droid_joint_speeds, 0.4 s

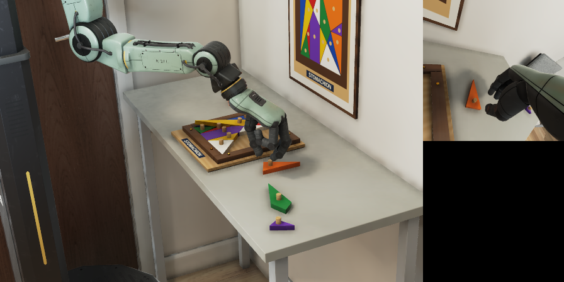R joints 57 4 90 3 -57 -5, 398 -427 69, 0 0 -100, 62 -79 0, 23, tips 20 35 148, 31 77 149, 8 77 150, -14 49 79. Torso joints 802. Base. Camera -394 -1739 834, 40 81 -43, 88 -47 -6

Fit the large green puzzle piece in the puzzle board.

[0.44, 0.39, -0.52, 0.82, -0.19, -1.44, 0.80, 0.000, 0.000, 0.000, 0.000, 0.000, 0.000, 0.000, 0.000, 0.000, 0.000, 0.000, 0.000, 0.000, 0.000, 0.000, 0.000]
